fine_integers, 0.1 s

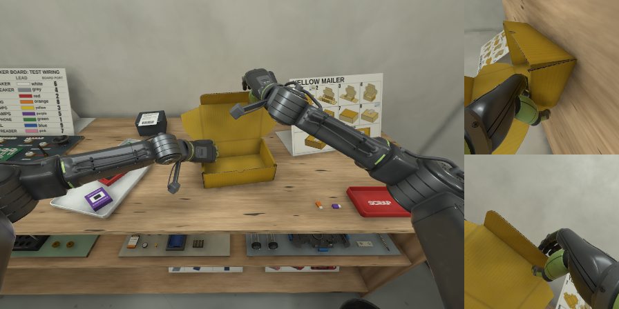R 669 -51 264, 74 12 -66, 63 24 74, 37, tips 16 21 125, 20 72 125, 4 72 125, -12 73 122, -27 75 109. L 620 108 48, 74 22 -64, -16 98 15, 29, tips 15 -25 125, 21 -69 125, 4 -68 125, -13 -69 122, -28 -71 109. Base. Head 0 39. Camera 109 0 476, 78 0 -63, 0 -100 0
66902,-5130,26367,14458,19604,7770,3679,1561,2062,12476,2046,7237,12537,385,7245,12496,-1249,7296,12155,-2729,7482,10898,62025,10815,4799,-991,22733,2580,2867,1463,-2491,12466,2057,-6873,12531,446,-6845,12523,-1286,-6943,12160,-2769,-7093,10934,0,0,0,15,6792

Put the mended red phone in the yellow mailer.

66726,-5199,26440,14459,19604,7769,3669,1557,2075,12476,2044,7229,12539,408,7174,12474,-1247,7316,12159,-2734,7487,10896,62030,10842,4872,-992,22739,2582,3333,1463,-2091,12466,2057,-7273,12531,446,-7245,12523,-1286,-7343,12160,-2769,-7493,10934,1,-1,2,36,6820
